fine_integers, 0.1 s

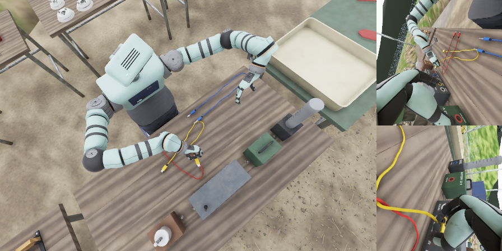R 603 5 92, 48 -19 -86, 36 93 -1, 0, tips 15 29 90, 17 44 92, 5 37 55. L 546 350 253, 34 0 -94, 0 100 0, 81, tips 13 10 103, 18 -89 104, 3 -90 105. Base. Camera 740 -49 944, -33 14 -93, 61 79 -10
60278,505,9200,4694,25651,-1429,0,1483,2948,9042,1663,4391,9199,548,3735,5470,54572,34969,25303,-32,27922,10,8060,1272,1031,10332,1783,-8902,10426,341,-8952,10525,0,0,0

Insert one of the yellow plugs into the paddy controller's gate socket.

61579,5055,8531,1584,26180,-378,52,1578,3650,8742,1755,3713,8791,547,3736,5309,54558,34989,25301,-33,27909,-5,8060,1272,1031,10332,1783,-8902,10426,341,-8952,10525,-13,15,1
